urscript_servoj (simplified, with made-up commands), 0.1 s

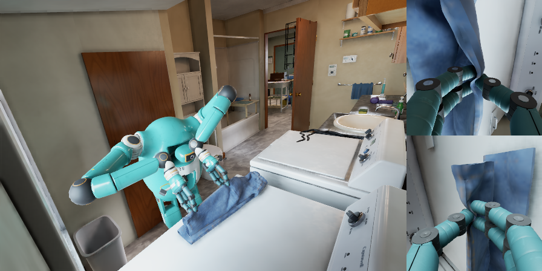R joints 66 68 -54 141 -138 87 80, 451 -174 91, 71 7 -70, -70 -6 -72, 0, tips 0 -8 147, 12 4 148, -12 4 148. L joints 133 30 -113 127 -120 73 137, 437 21 98, 75 7 -65, 65 4 76, 0, tips 0 8 147, 12 -4 147, -12 -5 148. Torso joints 483. Base. Camera 972 -467 598, -76 56 -34, 62 78 -11
right: servoj([1.1593, 1.1817, -0.9433, 2.4592, -2.4069, 1.5105, 1.4001])
right: rq_move(255)
right: set_thumb([0.000, -0.008, 0.147])
right: set_index([0.012, 0.004, 0.148])
right: set_middle([-0.012, 0.004, 0.148])
left: servoj([2.3227, 0.5226, -1.9809, 2.2154, -2.0968, 1.2811, 2.3983])
left: rq_move(255)
left: set_thumb([0.000, 0.008, 0.147])
left: set_index([0.012, -0.004, 0.147])
left: set_middle([-0.012, -0.005, 0.148])
set_torso([0.483])
set_base([0.000, 0.000, 0.0000])

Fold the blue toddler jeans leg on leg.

right: servoj([1.1543, 1.1756, -0.9470, 2.4507, -2.4578, 1.4987, 1.3999])
right: set_thumb([0.000, 0.009, 0.138])
right: set_index([0.012, -0.009, 0.141])
right: set_middle([-0.012, -0.011, 0.141])
left: servoj([2.3405, 0.5267, -2.0003, 2.2007, -2.1111, 1.2754, 2.3892])
left: set_thumb([0.000, -0.009, 0.138])
left: set_index([0.012, 0.008, 0.141])
left: set_middle([-0.012, 0.009, 0.142])
